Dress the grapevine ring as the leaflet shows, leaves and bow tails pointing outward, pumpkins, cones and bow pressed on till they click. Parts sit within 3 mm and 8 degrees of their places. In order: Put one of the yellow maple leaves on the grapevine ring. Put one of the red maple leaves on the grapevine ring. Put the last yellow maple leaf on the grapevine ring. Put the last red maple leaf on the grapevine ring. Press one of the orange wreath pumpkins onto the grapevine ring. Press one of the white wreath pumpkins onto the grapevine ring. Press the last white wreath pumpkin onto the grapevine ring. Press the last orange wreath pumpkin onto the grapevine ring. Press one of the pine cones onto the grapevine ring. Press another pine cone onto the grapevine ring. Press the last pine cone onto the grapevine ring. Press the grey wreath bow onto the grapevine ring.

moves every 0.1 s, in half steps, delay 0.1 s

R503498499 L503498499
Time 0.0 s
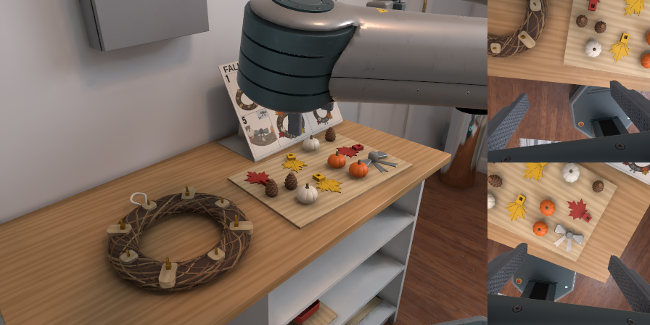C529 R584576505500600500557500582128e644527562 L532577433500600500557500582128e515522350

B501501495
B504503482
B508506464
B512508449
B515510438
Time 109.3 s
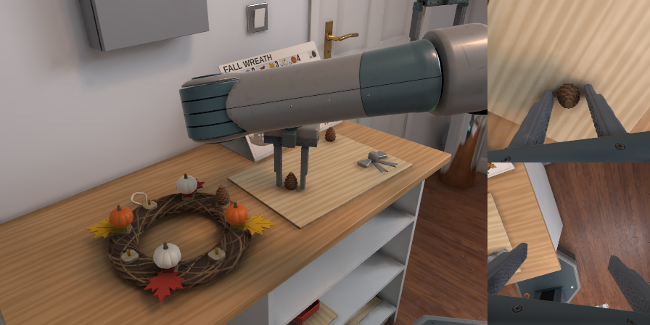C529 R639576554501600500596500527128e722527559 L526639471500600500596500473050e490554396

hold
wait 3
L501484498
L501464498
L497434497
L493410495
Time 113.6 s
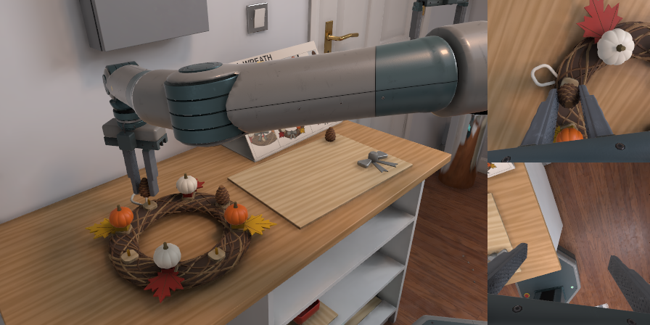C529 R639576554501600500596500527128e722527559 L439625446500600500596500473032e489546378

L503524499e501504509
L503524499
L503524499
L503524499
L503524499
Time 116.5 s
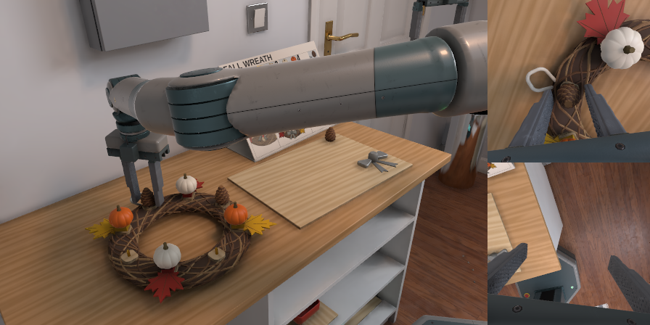C529 R639576554501600500596500527128e722526559 L439631446500600500596501473050e489548378

L511434506
L524408516
L547408533
L576428554
L599458572e496482528
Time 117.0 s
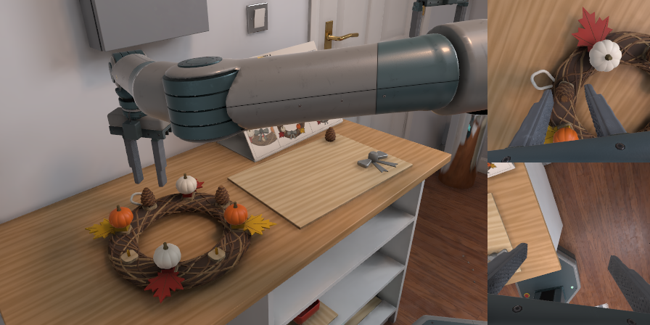C529 R639576554501600500596500527128e722526559 L444618450499600501596501473050e489543377

L612480583
L617492585
L619496586
L619498586
L619498586
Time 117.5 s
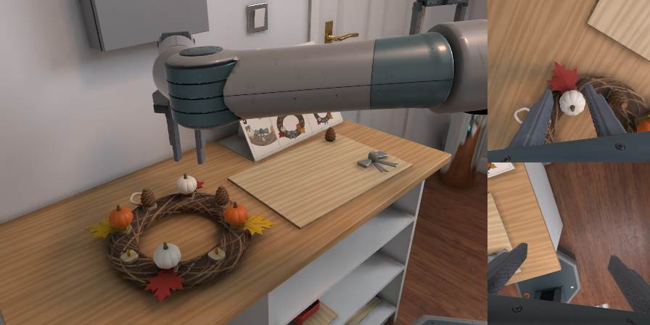C529 R639576554501600500596500527128e722527559 L466614466499600500596501473050e489541383

L619498586e501502575
L619498586
L619498586
L619498586
L619498586
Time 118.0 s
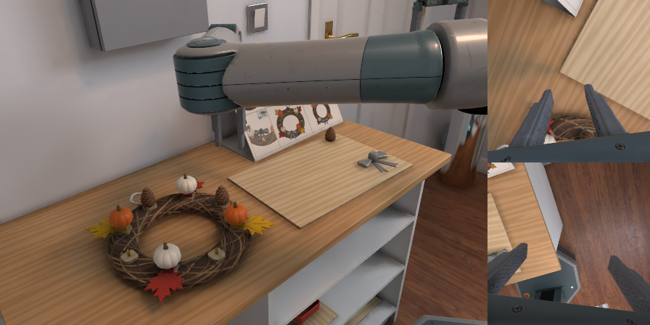C529 R639576554501600500596500527128e722527559 L490614484499600500596501473050e489542397

L619498586e520502606
L618498588
L618498588
L619498586
L619498586
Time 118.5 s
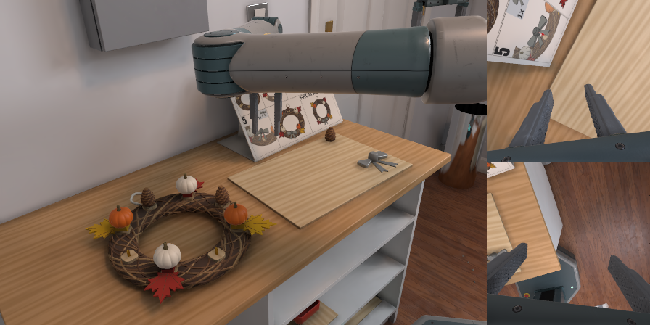C529 R639576554501600500596500527128e722526559 L514614502499600500596501473050e493543417

L617498585e548504615
L617498585e555502615
L617498585e560500613
L617498585e568504614
L617498585e572502609
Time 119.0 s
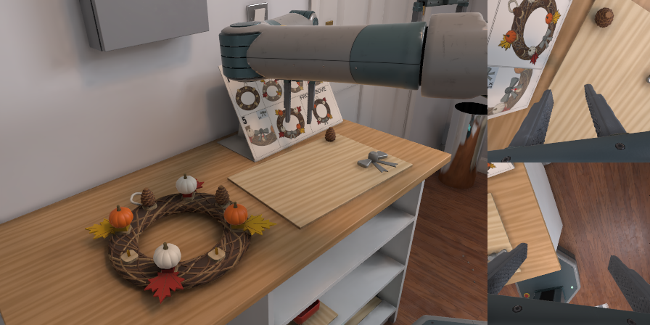C529 R639576554501600500596500527128e722526559 L538614520499600500596501473050e503544440

L617498585
L609514580
L595536570
L571554550
L542560529
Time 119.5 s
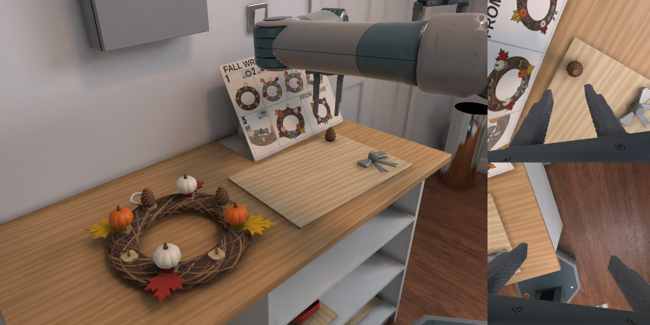C529 R640576554500600500596500527128e722526559 L561618537499600499596500473050e518545461

L519548512
L507530503
hold
L501502498
hold
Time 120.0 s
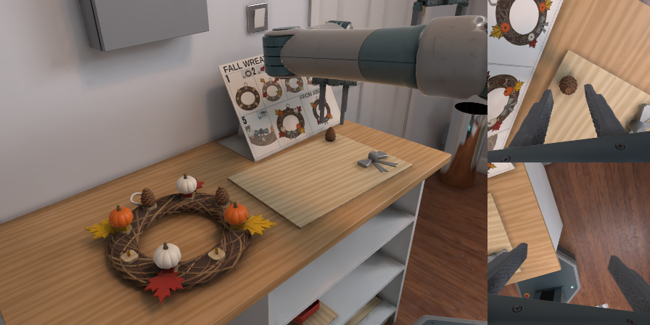C529 R639576554500600500596500527128e722526559 L564626540499600500596501473050e523551465

hold
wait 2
L498498495
L496498494
hold
hold
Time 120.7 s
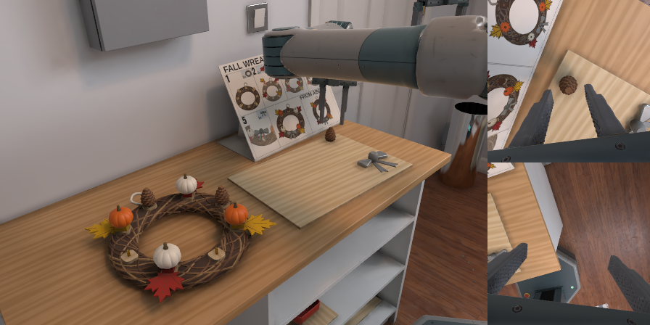C529 R639576554500600500596500527128e722526559 L564626539499600500596501473050e523551465

hold
hold
L499518497
L499538497
L499558497e511534504
L499564497e510534502
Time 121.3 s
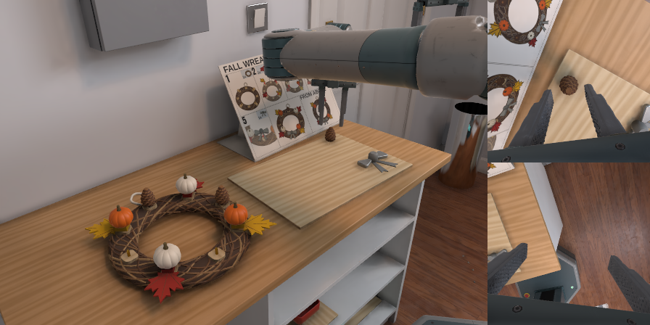C529 R640576554500600500596500527128e722526559 L564628539500600500596500473050e523553465

L501556498
L501542496
L501522498
hold
hold
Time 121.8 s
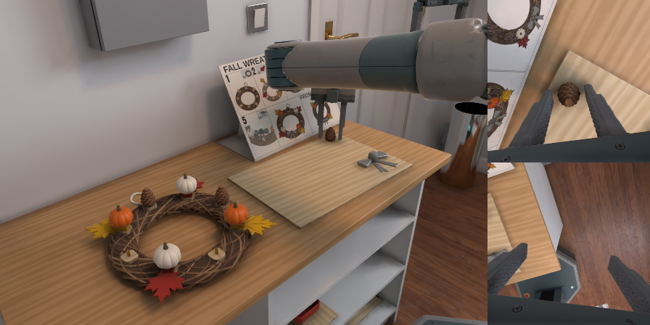C529 R639576554500600500596500527128e722526559 L564639539500600500596500473050e524558465

hold
hold
L500498496500500500468
hold
hold
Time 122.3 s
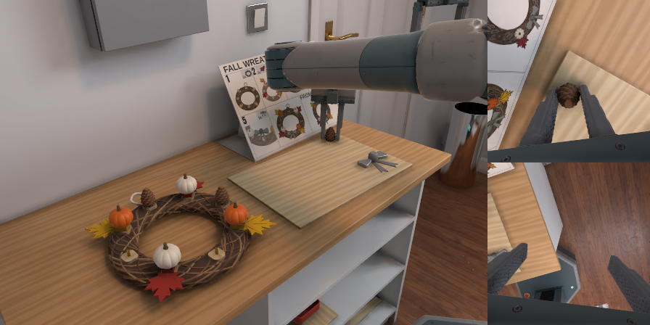C529 R639576554500600500596500527128e722526559 L564639539499600500596501473034e525558465

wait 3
L501482498
L497462497
L490432488
L478412474
L457404449e448444457
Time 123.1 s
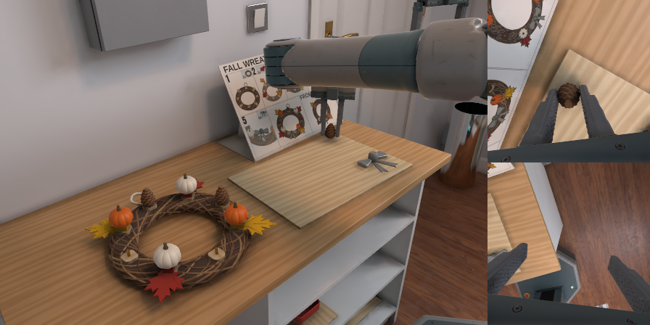C529 R639576554500600500596500527128e722526559 L564635539499600500596501473034e523556464

L436408426
L418426407
L410442395
L403460388
L402470386e426482380
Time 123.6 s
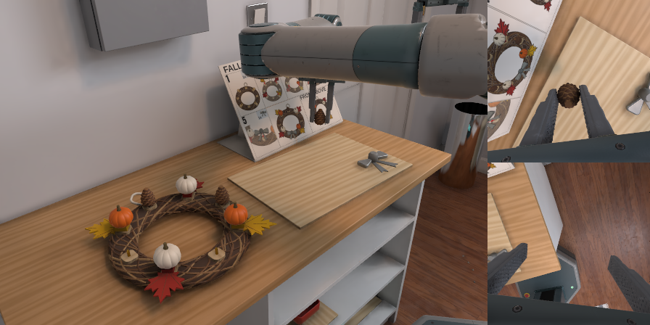C529 R639576554500600499596500527128e722526559 L551618525499600501596501473034e509546450

L400480385e435486379
L400486385e442486377
L399492384e448492371
L399498384498500499500e457496372
L400498385e465496373
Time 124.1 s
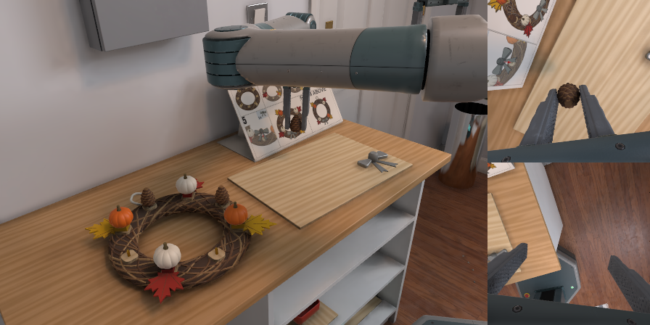C529 R639576554500600500596500527128e722527559 L530614503499600501596501473034e495543425

L400498385
L400498385
L400498387
L400498385
L400498387
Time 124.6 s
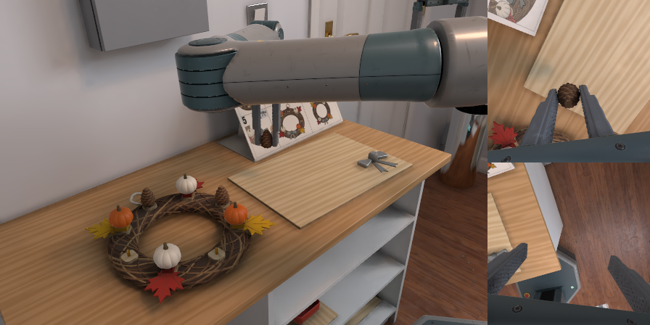C529 R639576554500600500596500527128e722526559 L509613480500600500596500473034e489542397

L400498387e504492384
L400498387e509492386
L402498386e513492392
L402498386e517494399
L402498388e519496411
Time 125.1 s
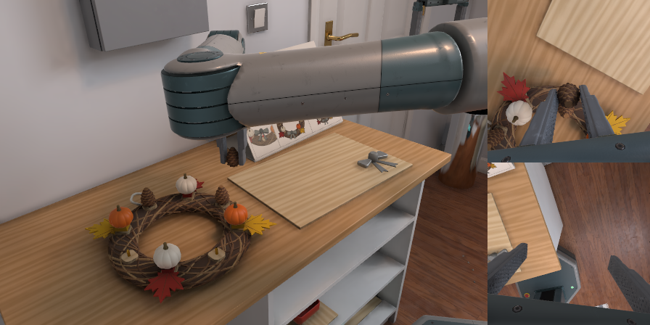C529 R639576554500600500596500527128e722526559 L488614457500600500596500473034e490541371

L402498388e521496418
L400500387e521494422
L400502385
L402504386
L402506386
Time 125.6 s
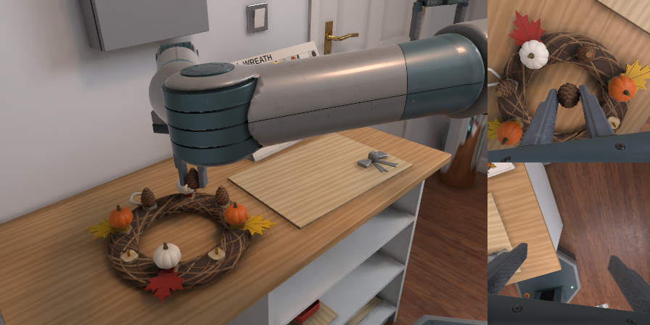C529 R639576554501600500596500527128e722526559 L468614434500600500596500473034e494540353

L402510388
L403516390
L410526395
L419536405
L439542430
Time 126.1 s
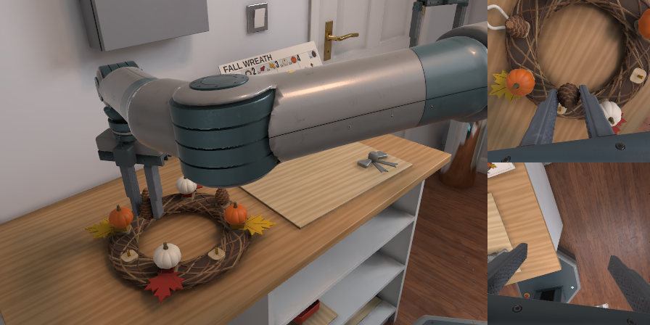C529 R639576554501600500596500527128e722526560 L447617412501600500596499473034e498540343

L461544455
L483530478
L493516491
hold
hold
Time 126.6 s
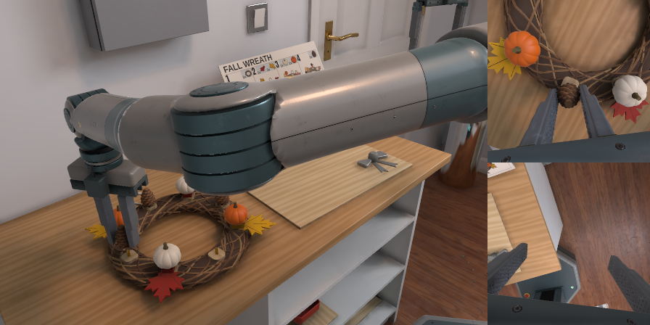C529 R639576554501600500596500527128e722527560 L438625402500600500596500473034e498542343

hold
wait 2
L506496502
L507496503
hold
hold
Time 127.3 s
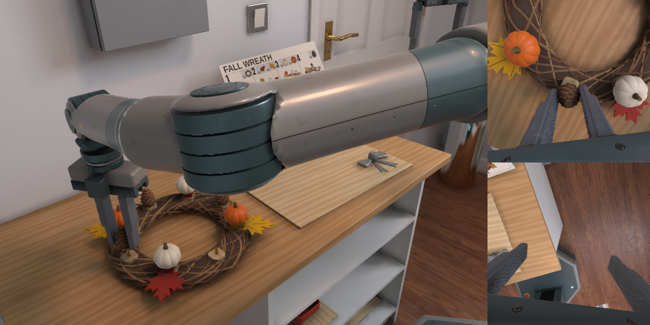C529 R639576554501600500596500527128e722526560 L439625402500600500596500473034e498542343

hold
L504504500
L503510499
L503518499
L503522499
L503524499
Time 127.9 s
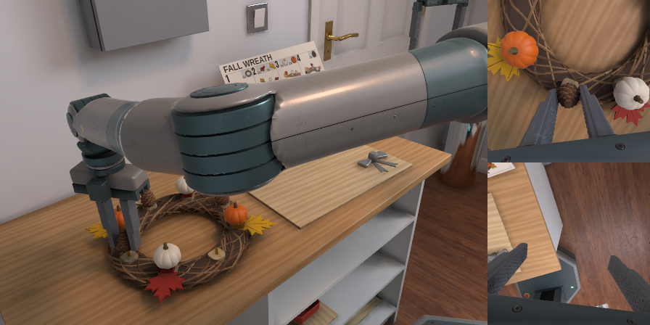C529 R639576554501600500596500527128e722526560 L439627402500600500596500473034e498542343

L503524499
L502524501
L503524499
L502520501
L502522501
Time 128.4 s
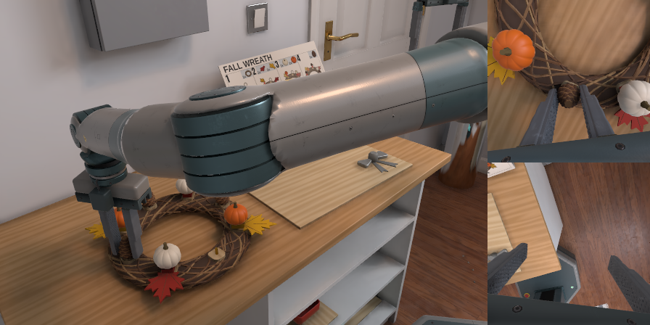C529 R639576554500600500596500527128e722526560 L439631402499600500596501473034e498543344

hold
L503518499
L503500499
L503486499
L503482499
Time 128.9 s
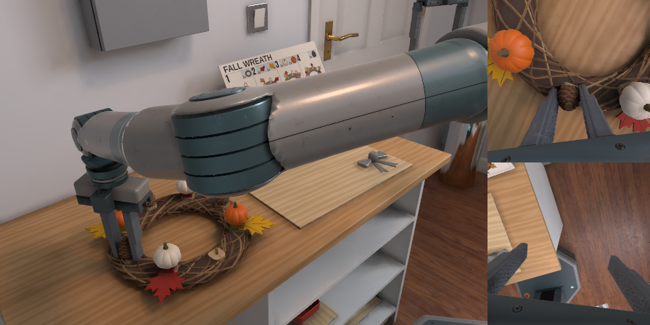C529 R639576554501600500596500527128e722527560 L439633402500600500596500473032e498544344

hold
hold
hold
hold
hold
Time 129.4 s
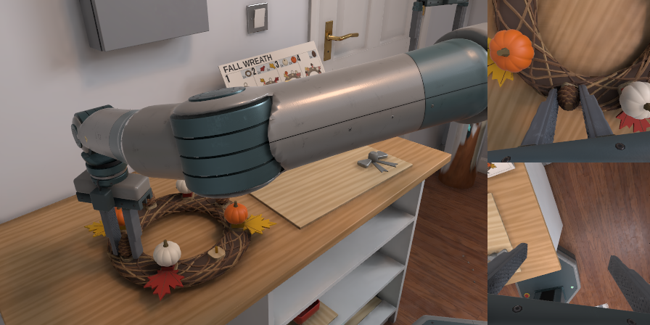C529 R639576554501600500596500527128e722526559 L439632402499600500596500473032e498543344

hold
hold
L503496499500500500500
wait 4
L503494499500500500514
hold
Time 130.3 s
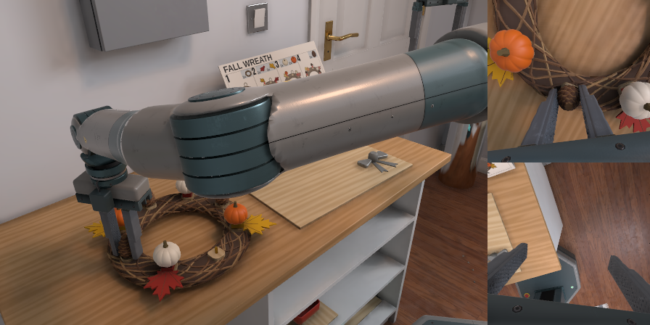C529 R639576554501600500596499527128e722526560 L439632402500600500596500473032e498543344

hold
hold
L504490501
L504470500500502500500
L506442502500504500500
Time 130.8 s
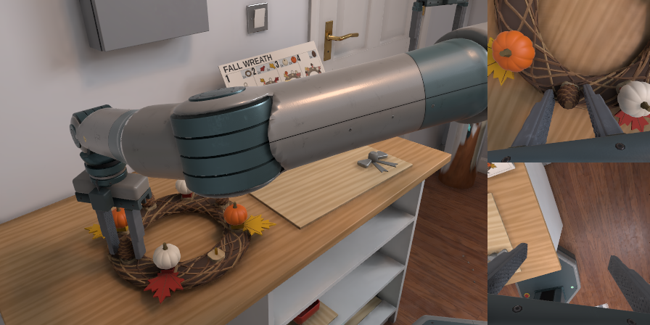C529 R639576554501600500596499527128e722526560 L439631402500600500596500473046e498543344

L513412505500506500500
L529396520500510500500
L555404536500512500500
L581424552500512500500
L601456566498512499500
